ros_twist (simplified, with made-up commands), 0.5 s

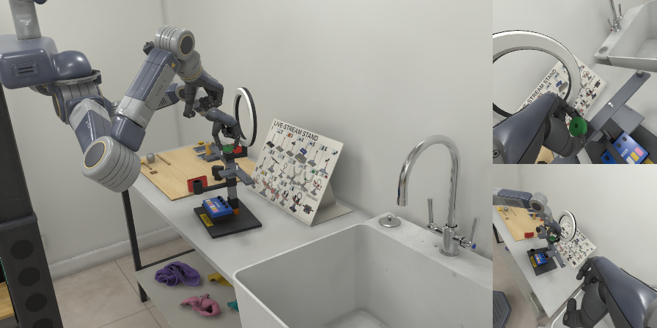R 347 -332 492, -7 16 -98, 91 42 0, 23, tips 16 20 107, 17 74 107, 6 43 74, -10 40 66, -22 39 59. L 580 -17 273, 0 1 -100, -92 39 0, 18, tips 16 -24 124, 15 -70 125, 7 -44 64, -9 -41 58, -21 -40 52. Base. Camera -167 -1476 828, 45 82 -36, 86 -51 -8

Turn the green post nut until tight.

right_twist: {linear: {x: 0.000, y: 0.000, z: 0.000}, angular: {x: 0.00, y: 0.00, z: 0.00}}
right_gripper: {position: 0.023}
right_thumb: {thumb_x: 0.000, thumb_y: 0.000, thumb_z: 0.000}
right_index: {index_x: 0.000, index_y: 0.000, index_z: 0.000}
right_middle: {middle_x: 0.000, middle_y: 0.000, middle_z: 0.000}
right_ring: {ring_x: 0.000, ring_y: 0.000, ring_z: 0.000}
right_little: {little_x: 0.000, little_y: 0.000, little_z: 0.000}
left_twist: {linear: {x: 0.000, y: 0.001, z: -0.001}, angular: {x: -0.01, y: 0.00, z: -1.88}}
left_gripper: {position: 0.017}
left_thumb: {thumb_x: 0.001, thumb_y: 0.015, thumb_z: 0.003}
left_index: {index_x: -0.002, index_y: -0.017, index_z: 0.003}
left_middle: {middle_x: 0.000, middle_y: -0.002, middle_z: 0.002}
left_ring: {ring_x: -0.001, ring_y: -0.001, ring_z: 0.000}
left_little: {little_x: 0.000, little_y: 0.000, little_z: 0.000}
cmd_vel: {linear: {x: 0.000, y: 0.000}, angular: {z: 0.000}}
